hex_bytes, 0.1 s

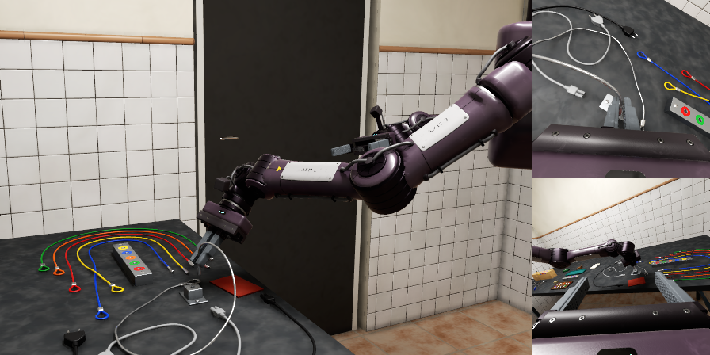R 229 188 1396, -70 7 -71, -68 21 70, 110. L -138 379 1078, -52 72 -46, -77 -16 62, 7. Camera 462, 0 19 98, 100 -1 0

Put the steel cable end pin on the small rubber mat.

8008008008008008000007E57EE7E7845789741FFF
